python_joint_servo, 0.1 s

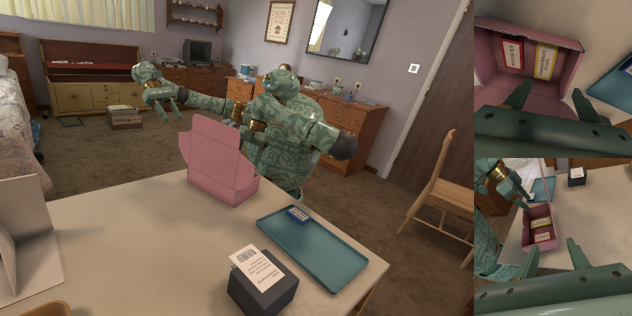R joints 125 54 -74 75 -77 109 -90, 613 -239 240, 1 80 -61, 100 -2 0, 50. L joints 132 23 -81 113 -126 121 48, 519 53 138, 29 -1 -96, 1 100 0, 74. Torso joints 93. Base. Camera 1215 465 550, -75 -49 -45, -59 80 13
right.servo_j([2.187, 0.936, -1.292, 1.313, -1.349, 1.894, -1.564])
right.gripper.move(0.050)
left.servo_j([2.302, 0.408, -1.412, 1.964, -2.207, 2.117, 0.831])
left.gripper.move(0.074)
torso.move(0.093)
base.move(0.000, 0.000, 0.000)

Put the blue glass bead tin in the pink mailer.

left.servo_j([2.304, 0.586, -1.410, 2.073, -2.171, 2.102, 0.729])
left.gripper.move(0.080)
